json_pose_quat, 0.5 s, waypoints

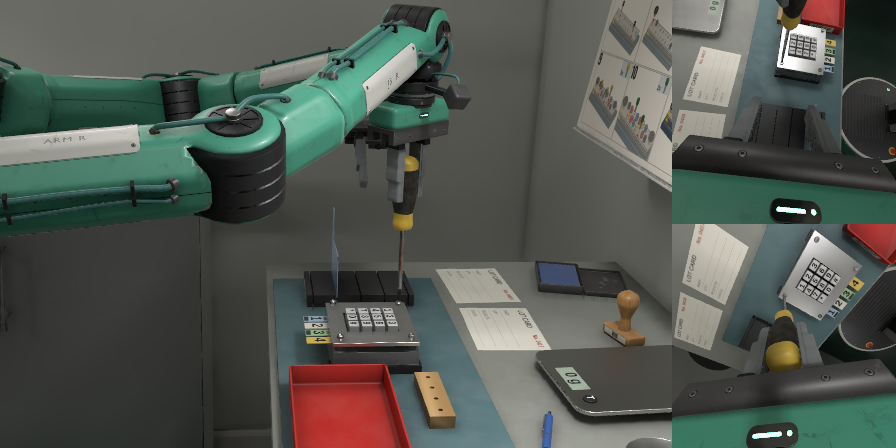R 696 75 220, -1 1 -100, -77 -64 0, 29. L 689 224 196, -1 -70 -72, -100 1 0, 52. Base. Camera 485 -1105 559, 10 95 -31, 100 -9 3
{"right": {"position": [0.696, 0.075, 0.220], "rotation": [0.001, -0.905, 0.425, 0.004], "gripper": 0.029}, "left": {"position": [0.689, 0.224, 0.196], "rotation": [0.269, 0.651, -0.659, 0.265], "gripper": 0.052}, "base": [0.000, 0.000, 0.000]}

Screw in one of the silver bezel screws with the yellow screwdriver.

{"right": {"position": [0.696, 0.075, 0.221], "rotation": [0.001, -0.990, -0.144, 0.010], "gripper": 0.019}}
